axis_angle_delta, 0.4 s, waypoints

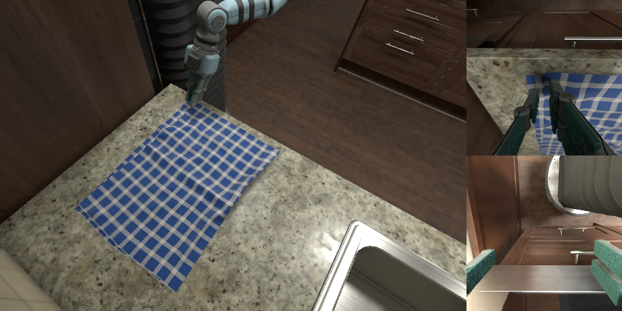R 223 -252 881, 0 0 -100, 0 100 0, 120. L 335 359 949, 41 -5 -91, 1 100 -5, 14. Camera 747 768 1527, -46 -28 -85, -57 82 3

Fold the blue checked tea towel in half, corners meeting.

right position: 0.0 0.0 0.0
left position: -0.2 -0.1 -1.1; rotation: -0.37 0.44 -0.82 1.0
